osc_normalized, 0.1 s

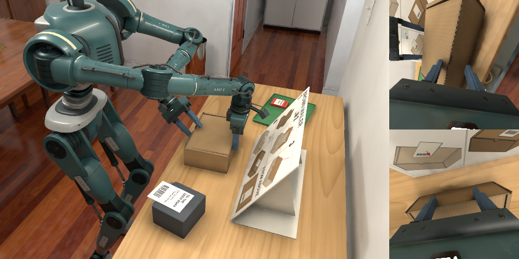R 591 -40 72, 1 0 -100, -7 -100 0, 85. L 421 -9 63, 74 -21 -64, -64 4 -77, 54. Base. Camera 664 -1048 831, -18 79 -59, 97 23 1

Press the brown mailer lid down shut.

[0.000, 0.000, 0.000, 0.000, 0.000, 0.000, -0.54, 0.000, 0.000, -0.002, 0.000, 0.000, 0.000, 0.03, 0.000, 0.000, 0.000]
